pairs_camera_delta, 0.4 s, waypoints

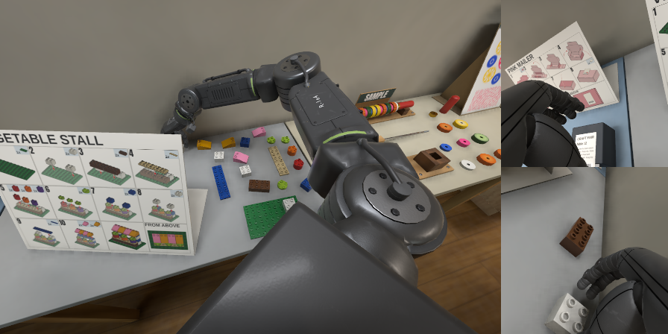R -254 -75 681, -1 62 79, -100 0 -1, 47, tips 12 10 105, 20 70 106, 5 68 105, -8 34 56, -18 33 50. L -542 135 151, 0 62 79, 72 54 -43, 81, tips 13 10 103, 18 -89 104, 3 -90 105, -11 -90 102, -24 -88 86. Base. Head -46 52. Camera 520, 0 -62 -79

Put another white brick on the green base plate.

R: position x=+1 y=+8 z=+11 rotation rx=+0.1 ry=+0.5 rz=+0.1 grip=-13 thumb thumb_x=+0 thumb_y=+6 thumb_z=+0 index index_x=+0 index_y=-8 index_z=+0 middle middle_x=+0 middle_y=-8 middle_z=+0 ring ring_x=+0 ring_y=+0 ring_z=-1 little little_x=+0 little_y=+0 little_z=+0 | L: position x=+0 y=+0 z=+0 | base forward=+0 left=+0 turn_left=+0.0 | head pan=+0.5 tilt=+0.0
